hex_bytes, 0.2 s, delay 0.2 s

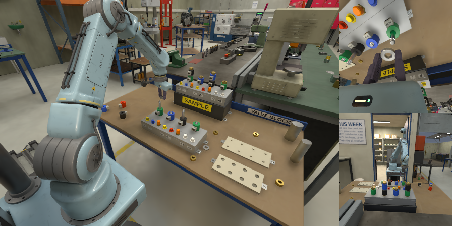R -49 389 776, 0 100 1, -63 0 78, 30. Base. Camera 572, 0 55 84, 100 0 0

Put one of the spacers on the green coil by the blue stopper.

80B80F847800800800FE3800800800
